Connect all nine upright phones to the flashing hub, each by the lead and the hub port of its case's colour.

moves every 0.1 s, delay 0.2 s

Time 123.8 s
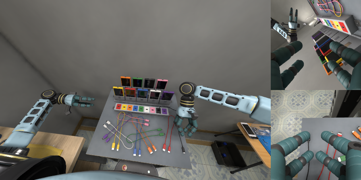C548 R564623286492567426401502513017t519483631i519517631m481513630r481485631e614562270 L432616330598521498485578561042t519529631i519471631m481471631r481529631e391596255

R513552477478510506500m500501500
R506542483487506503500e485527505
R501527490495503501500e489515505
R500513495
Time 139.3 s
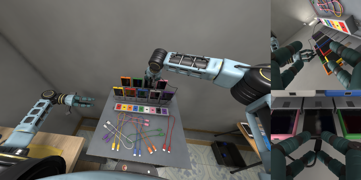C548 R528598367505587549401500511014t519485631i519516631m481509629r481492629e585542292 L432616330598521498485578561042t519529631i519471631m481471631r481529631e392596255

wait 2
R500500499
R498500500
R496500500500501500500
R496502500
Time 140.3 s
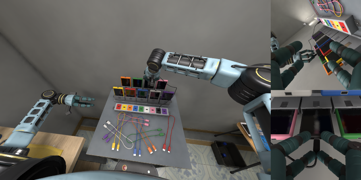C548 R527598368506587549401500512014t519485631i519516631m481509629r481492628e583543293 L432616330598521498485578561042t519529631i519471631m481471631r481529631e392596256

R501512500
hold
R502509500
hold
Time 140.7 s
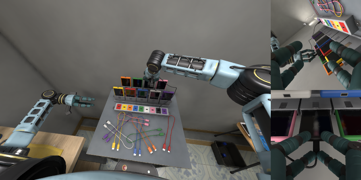C548 R527599368506586550401500512014t519485631i519516631m481509628r481493628e583543293 L432616330598521498485578561042t519529631i519471631m481471631r481529631e392596256

hold
R502503500499500500500t500497500i500503500m500511503r500487504 L503499497494498501500t500490500i500511500m500511500r500489500
R503499499500500500500m500513504r500485504 L506500494486495503500t500488500i500512500m500512500r500487500
R503498499m500515504r500483504 L515501494476491505500t500488500i500512500m500512500r500487500
Rm500512503r500489502 L524502495468487506500t500496499i500507498m500507498r500492498
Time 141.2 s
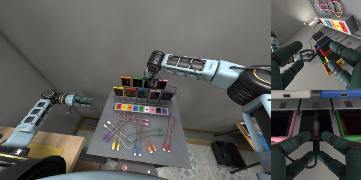C548 R527600368506586550401500512017t519484631i519517631m481510629r481490629e583544293 L433616330598521499483580558034t519525631i519475631m481475631r481525632e391595255

Rm500502500r500499500 L535504495464484506500t500483493i500527488m500527488r500473487
R500496495m500497499r500503499 L543505496462483506500t500494498i500510496m500510496r500489496e492491489
R499493484 L551507496462482505500t500481491i500528484m500528484r500472484e492491494
R499490473500499502500e514490493 L556508496462481504500t500502502i500499502m500501501r500499501e493491498
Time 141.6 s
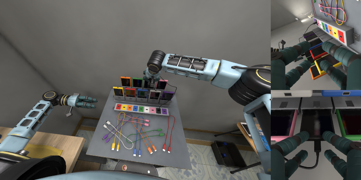C548 R527599367506586550401500512020t519482631i519518631m481523632r481478632e584543292 L441617328596529504471593523001t519510628i519493627m481493627r481506627e388593249

R505488464501493511500m500498500 L560509495462479503500t500505503i500494504m500496503r500505503e495492502
R513490461502485521500r500501500 L563510494462478503500t500507503i500491504m500493503r500507503
R531500459503480528500m500499500 L565511493463478502500t500504502i500490504m500493503r500509503
R548510458504479530500 L567511492464477502500
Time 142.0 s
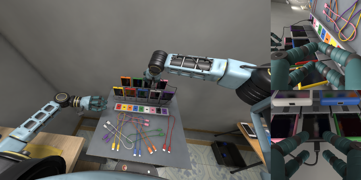C548 R527596359499586551401494508020t519482631i519518631m481519631r481481631e595541287 L459621327592537510467591474001t519511629i519494628m481492629r481507629e387590249

R559517458504480528500 L566513492464476501500i500496502
R562520457504482526500 L564514491464475501500m500499501r500501501
R562521457504483524500 L561515491465475500500
R562521458504485522500 L558516490466474499500
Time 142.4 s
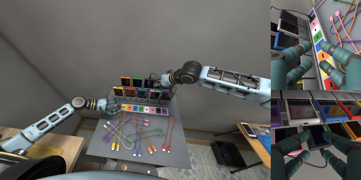C548 R540599346460577549409462484020t519482631i519519631m481518631r481482631e619552262 L480625325588545517478569431012t519514631i519486631m481486631r481514631e387591256

R562521459504486521500 L554518490467473498500
R562521459504486521500 L550520490468472498500
R562520458505486522500 L542524491468471497500
R558517458505486522500 L533526492470472497500
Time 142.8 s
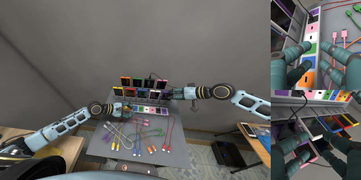C548 R560606332434562542425442468020t519482631i519519631m481518631r481482631e628557238 L499632323582552523503536407012t519514631i519485631m481486631r481514631e397601261

R545512467505489518500 L521523494478479498500
R530507477504492513500 L511515496487488499500
R519505485503495509500 L504510498494494500500
R513504488502495507500 L501508499
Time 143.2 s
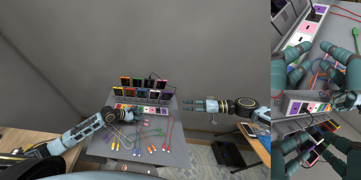C548 R577612319416543533446429455020t519482631i519519631m481518631r481482631e628557231 L510640321577558528531506405012t519514631i519485631m481486631r481514631e408610257

R512504488501496506500e499507501 L501507498499498500500
R512504488501496506500e499511500 L501506498499498500500
R513505488501496506500e497519497 L501506498498498499500
R513505488502496506500e498518498 L501506498
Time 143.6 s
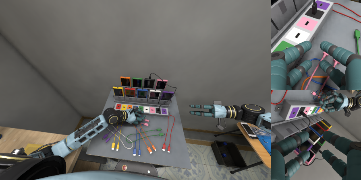C548 R582613315411535529455426451020t519482631i519519631m481518631r481482631e628559230 L511642320576559529534502406012t519514631i519485631m481486631r481514631e410612255

R514507489502495507500e496523500 L501505498
R514510492502495509500e494530506 L500503499499499500500
R511511495502495509500
R506508497
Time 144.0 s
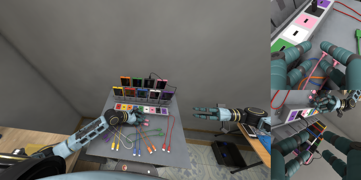C548 R587614311407527525463423447020t519482631i519519631m481518631r481482631e627566231 L512644320576559529536500407012t519514631i519485631m481486631r481514631e411612255

R502503499 L499500499
hold
hold
hold
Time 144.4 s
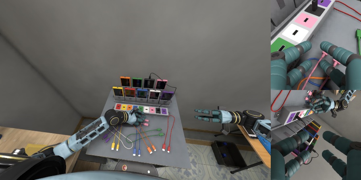C548 R589617310405521522470422445020t519482631i519519631m481518631r481482631e625571232 L511645320575559529537500407012t519514631i519485631m481486631r481514631e411612254

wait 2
R498499499 L499499500
R496499499
L498500500
hold
